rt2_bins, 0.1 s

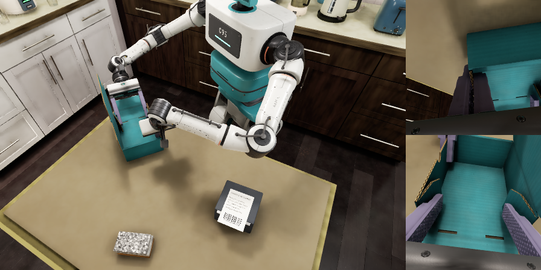R 529 -74 897, 13 86 -49, 99 -15 -1, 99. L 480 69 899, -7 -46 -89, 99 -15 0, 3. Base. Camera 675 717 1632, -35 -57 -75, -85 52 0

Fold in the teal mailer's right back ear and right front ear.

0 128 128 128 128 128 128 58 128 128 128 128 128 128 255 128 128 128
